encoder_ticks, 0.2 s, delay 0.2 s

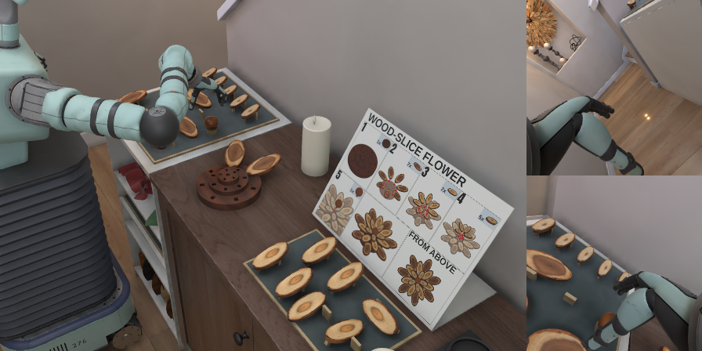R joints 76 72 -55 119 -147 89 -129, 544 -194 910, -2 17 -99, 99 -12 -4, 80, tips 13 -7 104, 18 85 105, 4 86 106. L joints -52 31 54 134 101 -68 -4, 179 491 809, 0 0 -100, -100 0 0, 81, tips 13 10 103, 18 -89 104, 3 -90 105. Torso joints 163. Base. Camera -77 -1558 1816, 40 67 -62, 85 -52 -1
2908,2864,1426,3401,378,3060,581,80,13,-7,104,18,85,105,4,86,106,1452,2400,2659,3574,3194,1270,2000,81,13,10,103,18,-89,104,3,-90,105,163,0,0,2048

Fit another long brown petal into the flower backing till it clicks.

2974,2703,1381,3299,358,2997,509,80,13,-7,105,17,85,105,3,86,106,1452,2400,2658,3573,3194,1270,1998,81,13,10,103,18,-89,104,3,-90,105,163,0,0,2048
